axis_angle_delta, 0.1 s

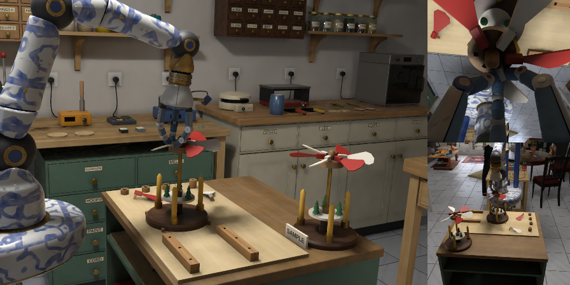R 452 -4 239, -12 0 -99, -40 -91 5, 4, tips 0 -6 146, 14 10 146, -6 2 146. Base. Camera 0 -1167 519, 43 87 -22, 90 -44 4

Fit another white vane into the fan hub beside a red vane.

position: 0.0 0.0 -0.1; gripper: 0.0; thumb: 0.0 0.6 -0.3; index: -0.7 -0.5 -0.4; middle: 0.7 -0.3 -0.4
base: 0.0 0.0 0.0
